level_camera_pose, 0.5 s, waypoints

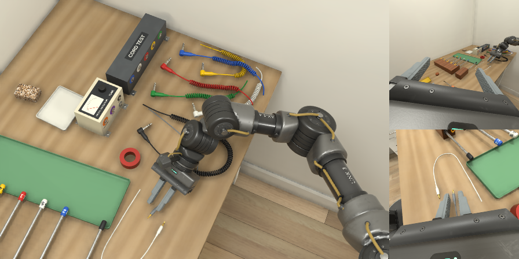R -56 1209 448, -51 64 -58, -78 -5 63, 20. L -187 922 -172, -41 7 91, 88 30 37, 110. Base. Camera 2025, 3 88 48, 100 -3 0
R486802362449564442422495563020 L453730207459507591588530537110 B500500500

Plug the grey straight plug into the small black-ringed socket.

R485808360448564444424494564020
